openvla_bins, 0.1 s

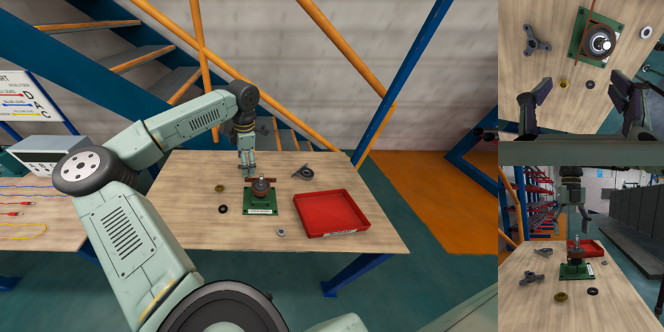R -18 -8 609, -1 74 68, 28 65 -70, 95. Base. Camera 602, 0 -74 -68

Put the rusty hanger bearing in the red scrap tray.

138 128 123 129 136 137 203 128 128 128
